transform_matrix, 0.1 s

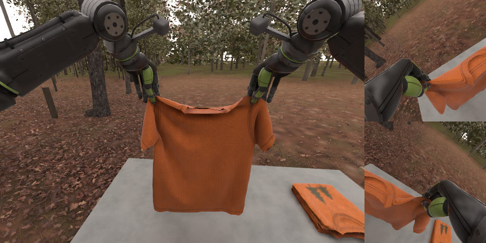R 564 -157 503, 7 15 -99, 99 6 8, 0, tips 18 53 119, 22 62 127, 3 52 124, -13 49 122, -27 51 109. L 568 133 505, 7 -15 -99, -99 7 -8, 0, tips 15 -42 123, 22 -51 126, 3 -47 125, -13 -47 122, -27 -49 109. Base. Head 5 22. Camera 116 8 620, 92 8 -38, 9 -100 0
right matrix: -0.068 0.995 0.074 0.564 0.987 0.056 0.149 -0.157 0.144 0.083 -0.986 0.503; gripper: 0.000; thumb: 0.018 0.053 0.119; index: 0.022 0.062 0.127; middle: 0.003 0.052 0.124; ring: -0.013 0.049 0.122; little: -0.027 0.051 0.109
left matrix: -0.083 -0.994 0.072 0.568 -0.987 0.072 -0.145 0.133 0.139 -0.083 -0.987 0.505; gripper: 0.000; thumb: 0.015 -0.042 0.123; index: 0.022 -0.051 0.126; middle: 0.003 -0.047 0.125; ring: -0.013 -0.047 0.122; little: -0.027 -0.049 0.109
base: 0.000 0.000 0.000
head: 0.088 0.385

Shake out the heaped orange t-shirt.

right matrix: -0.068 0.995 0.073 0.564 0.987 0.056 0.149 -0.157 0.144 0.082 -0.986 0.503; thumb: 0.021 0.079 0.101; index: 0.019 0.031 0.113; middle: 0.004 0.043 0.119
left matrix: -0.083 -0.994 0.071 0.567 -0.987 0.072 -0.145 0.133 0.139 -0.082 -0.987 0.505; thumb: 0.022 -0.082 0.098; index: 0.017 -0.023 0.110; middle: 0.006 -0.034 0.117; ring: -0.013 -0.048 0.122
head: 0.087 0.388
